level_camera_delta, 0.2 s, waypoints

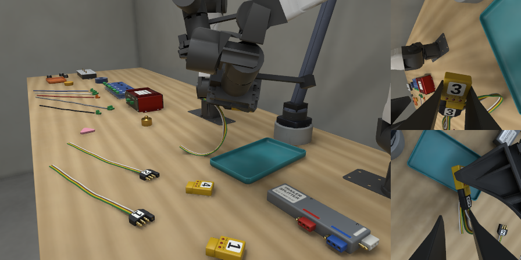R 72 113 677, 19 94 -29, -20 -26 -95, 33. L 115 169 628, -5 57 82, -19 80 -57, 31. Camera 305, -1 35 94, 100 2 0

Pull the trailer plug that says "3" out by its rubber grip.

R500501499499500500500 L500500500500500500495
